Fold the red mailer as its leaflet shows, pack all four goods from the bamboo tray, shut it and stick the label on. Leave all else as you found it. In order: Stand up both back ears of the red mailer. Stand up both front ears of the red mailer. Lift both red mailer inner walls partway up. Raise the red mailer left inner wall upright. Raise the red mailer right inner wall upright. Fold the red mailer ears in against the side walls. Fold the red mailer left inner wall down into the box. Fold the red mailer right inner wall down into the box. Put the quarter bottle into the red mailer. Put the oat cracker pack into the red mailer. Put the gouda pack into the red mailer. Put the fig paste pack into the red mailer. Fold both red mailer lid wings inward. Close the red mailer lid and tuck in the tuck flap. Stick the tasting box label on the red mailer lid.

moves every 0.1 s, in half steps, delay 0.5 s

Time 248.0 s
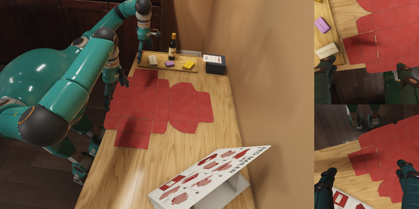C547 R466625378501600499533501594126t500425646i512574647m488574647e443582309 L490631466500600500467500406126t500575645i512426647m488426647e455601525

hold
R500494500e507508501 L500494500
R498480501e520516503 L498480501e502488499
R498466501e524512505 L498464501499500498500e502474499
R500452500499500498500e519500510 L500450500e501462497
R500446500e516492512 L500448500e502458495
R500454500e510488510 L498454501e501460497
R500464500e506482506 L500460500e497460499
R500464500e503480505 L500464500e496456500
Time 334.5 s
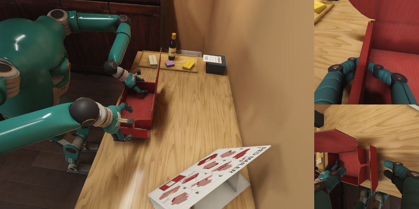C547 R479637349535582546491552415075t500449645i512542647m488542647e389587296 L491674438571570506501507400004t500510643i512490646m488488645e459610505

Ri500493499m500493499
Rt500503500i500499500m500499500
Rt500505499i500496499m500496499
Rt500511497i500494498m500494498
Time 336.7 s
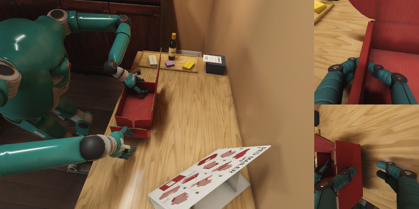C547 R480659347535575556491562422042t500470645i512529646m488529647e391594295 L491674438571570506501507400004t500510643i512490646m488488645e459610505

R509490561529500498500
R507494567520500498500
R508498564506500499500
R508502555494500501500
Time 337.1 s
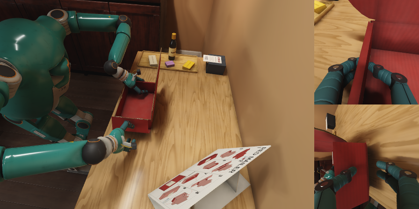C547 R480657354536562569493576435042t500470645i512529646m488529647e391597295 L491674438571570506501507400004t500509643i512489646m488488645e459610505

R507508542483500503500m500499500
R504510532477506499500
R503512521475510496500
R503512514473512492500e517452511 Le501506497
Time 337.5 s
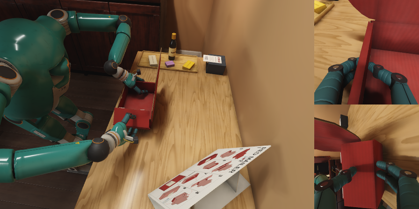C547 R482654366537548579495586450042t500470645i512529646m488529647e394602296 L491674438571570506501507400004t500509643i512489646m488488645e459610505

R505514513471512493500m500498500e524444519 Le501504497
R504512511473512492500
R501512511476510493500m500497500
R500514509476508493500
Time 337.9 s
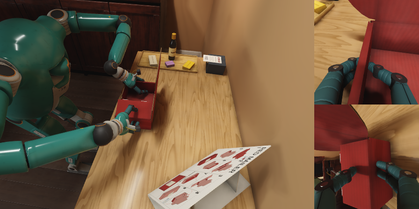C547 R483656376540558571493579440042t500470645i512529646m488530646e399598298 L492674438571570506502507400004t500509643i512489646m488488645e459610505

R503518510473510492500m500496500
R505520509469512490500
R507520508469512485500
R507520508471512484500
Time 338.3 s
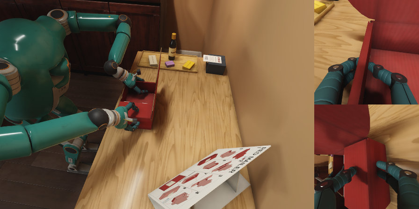C547 R483658378548567557492568427043t500470645i512529646m488531646e403589301 L492674438571570506502507400004t500509643i512489646m488488645e459609505

R506520506471510484500m500496500
R505518504474508487500
Rt500501500
R503508501495502498500t500501501m500495500
